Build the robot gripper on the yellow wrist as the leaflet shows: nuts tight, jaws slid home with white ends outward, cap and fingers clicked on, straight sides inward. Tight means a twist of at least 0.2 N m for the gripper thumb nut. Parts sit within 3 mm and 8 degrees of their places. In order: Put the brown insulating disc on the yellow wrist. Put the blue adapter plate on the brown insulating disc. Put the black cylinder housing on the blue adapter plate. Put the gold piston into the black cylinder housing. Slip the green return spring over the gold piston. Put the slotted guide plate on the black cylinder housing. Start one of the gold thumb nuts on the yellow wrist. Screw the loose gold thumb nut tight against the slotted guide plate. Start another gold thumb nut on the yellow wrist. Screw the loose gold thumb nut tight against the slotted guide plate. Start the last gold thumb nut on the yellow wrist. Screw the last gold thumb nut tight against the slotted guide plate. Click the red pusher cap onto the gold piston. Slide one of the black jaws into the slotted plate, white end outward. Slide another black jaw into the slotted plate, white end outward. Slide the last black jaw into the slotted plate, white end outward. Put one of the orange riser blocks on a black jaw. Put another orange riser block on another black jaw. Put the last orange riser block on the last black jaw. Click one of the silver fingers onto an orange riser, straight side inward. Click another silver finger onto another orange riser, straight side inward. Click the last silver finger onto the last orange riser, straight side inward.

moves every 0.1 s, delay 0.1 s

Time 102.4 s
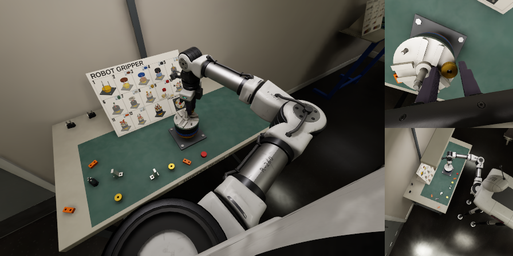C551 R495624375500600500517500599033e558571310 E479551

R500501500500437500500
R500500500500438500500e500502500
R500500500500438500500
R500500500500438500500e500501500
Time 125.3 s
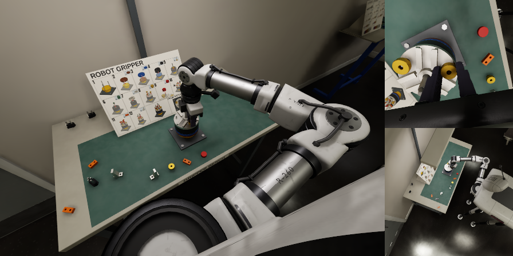C551 R496623356500600500515500401025e565560298 E479551

R500499499500541500509
R500499499500519500500
hold
hold
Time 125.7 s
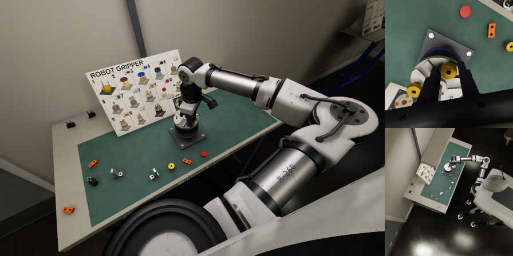C551 R496623356500600500466500406034e565558298 E479551

R500500501
hold
hold
hold
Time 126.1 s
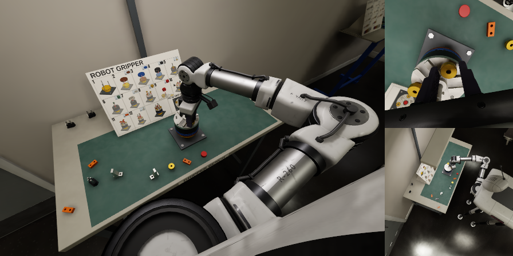C551 R496623356500600500466500406034e565558298 E479551

hold
R500500500500475500500
R500500500500450500500e502510501
R500500500500437500500
R500500500500436500500e502511501
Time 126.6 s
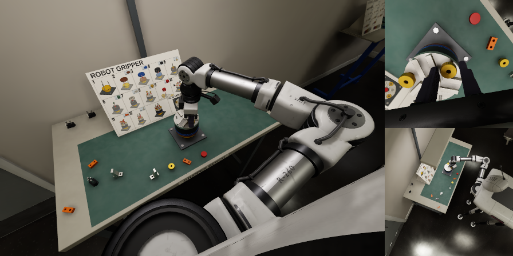C551 R496623356500600500519500402034e566561298 E479551

R500501500500435500500
R500501500500435500500e501510501
R500500500500436500500
R500499500500436500500e500506501
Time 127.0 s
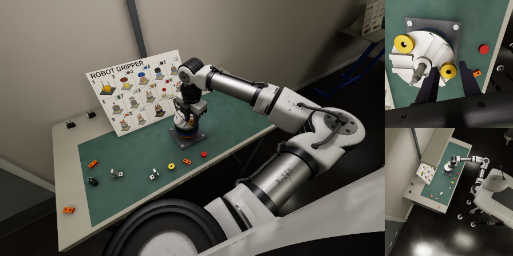C551 R496623356499600500589500454034e566566299 E479551

R500500500500435500500
R500500500500435500500
R499501500500435500500e500507501
R500500500500436500500
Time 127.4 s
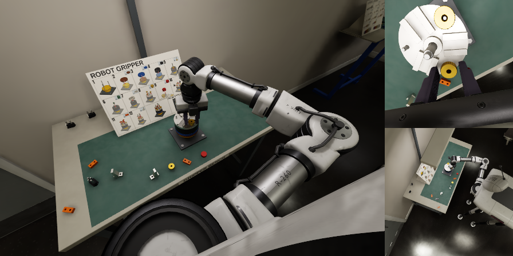C551 R496623356499600500591501541034e566569299 E479551

R500500500501436500500e499504501
R500500500501435500500
R500501500500435500500
R500500500500435499500e499505502
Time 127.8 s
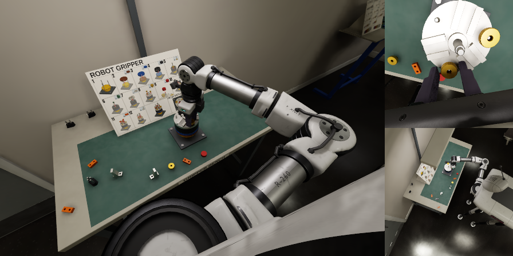C551 R496623356499600500525500597034e566572299 E479551

R500500500500436500500
R500500499500436500500e500503501
R500500500500436500500
R500500500501435500500
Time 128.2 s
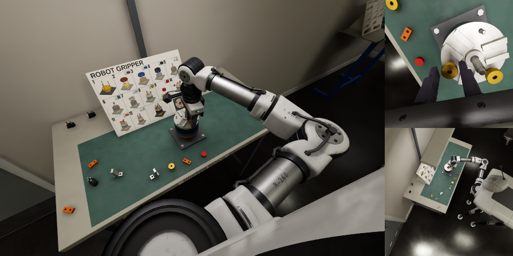C551 R496624356500600500440500580034e566575300 E479551

R499501500500435500500e500505500
R500500500500435500500
R500500500500435500500e500503501
R500499500500439500467
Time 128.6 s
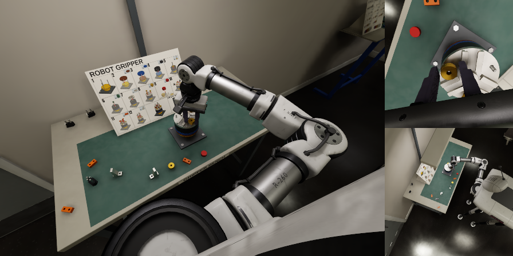C551 R496622356500600500400500502034e566576300 E479551

R500500500500459500500
R500502500500481500500
hold
hold
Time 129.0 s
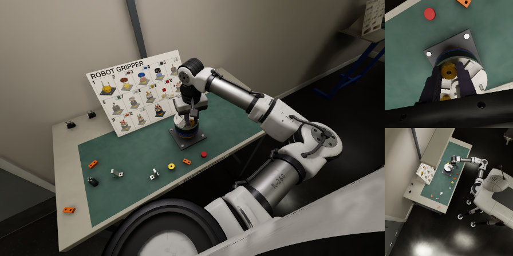C551 R496624356500600500406500465025e566578300 E479551

hold
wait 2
R499500500500525501500e501497499
R499500500500550500500
R499500500500563500500e501495499
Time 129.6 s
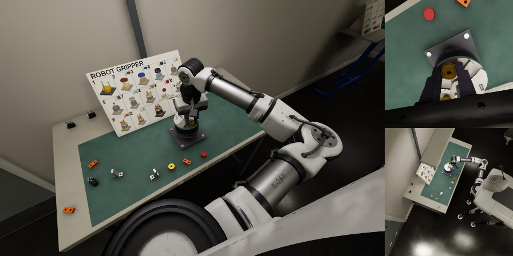C551 R496624356500600500401500486025e566577300 E479551

R500500500500564500500
R500500500500565500500
R500500500500565500500e501494499
R500500500500565500500
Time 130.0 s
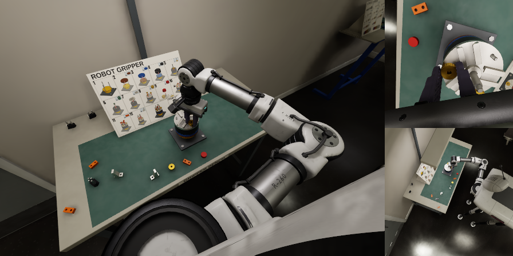C551 R496625356500600500427500568025e566576300 E479551

R500500500500565500500e500490499
R501500500500565500500
R501500500500564500500e500493499
R501500499500564500500
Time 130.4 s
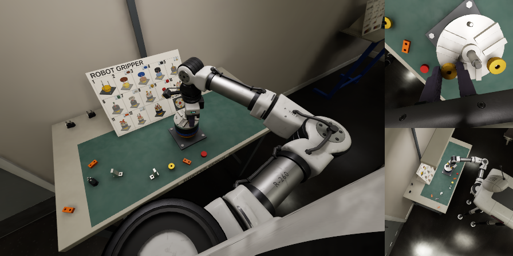C551 R496623356499600500508500600025e566572299 E479551

R501500499500565500500e500492499
R501500499499565500500
R501500498499565500500e500492499
R501499498499565500500
